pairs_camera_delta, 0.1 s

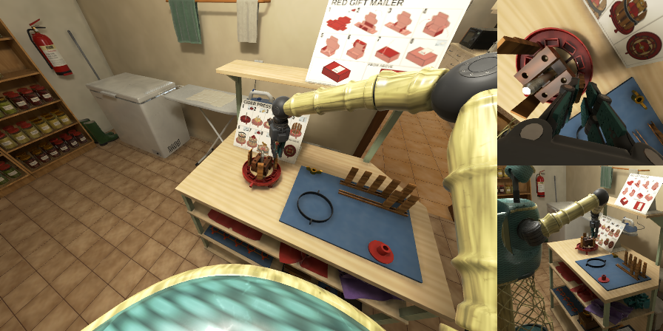R 139 -67 850, 1 72 70, 99 -10 9, 15. Base. Camera 711, 0 -72 -70

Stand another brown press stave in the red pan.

position x=+10 y=-15 z=-19 rotation rx=+0.0 ry=-1.1 rz=-1.0 | base forward=+0 left=+0 turn_left=+0.0
